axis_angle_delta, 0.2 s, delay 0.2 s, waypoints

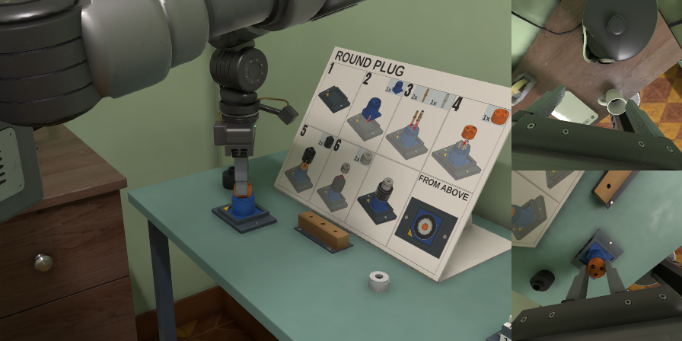R 544 -218 67, 0 0 -100, -92 -39 0, 30. L 435 412 277, 0 0 -100, 0 -100 0, 110. Base. Camera -327 -656 502, 83 39 -39, 42 -91 -2

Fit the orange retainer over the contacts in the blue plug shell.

right position: 0.0 0.0 -0.2; rotation: 0.03 -0.18 0.98 0.5; gripper: 0.0
left position: 0.0 0.0 0.0
base: -0.1 0.0 0.0
